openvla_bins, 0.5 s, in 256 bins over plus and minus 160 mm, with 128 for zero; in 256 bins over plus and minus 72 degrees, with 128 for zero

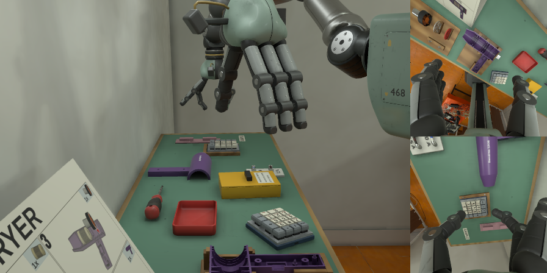R 32 -102 1328, 2 97 25, -100 -1 8, 49, tips 0 -34 145, 23 103 129, 0 33 146, -23 103 129. L 61 -37 557, 3 97 25, -48 -21 85, 126, tips 0 76 145, 23 -74 147, 0 -74 147, -23 -74 147. Base. Camera 407, -2 -97 -25

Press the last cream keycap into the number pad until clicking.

128 126 127 128 128 128 101 128 128 128 128 128 128 128 128 128 128 128 128 128 128 128 128 128 128 255 128 128 128 128 128 128 128 128 128 128 128 128 128 128 128
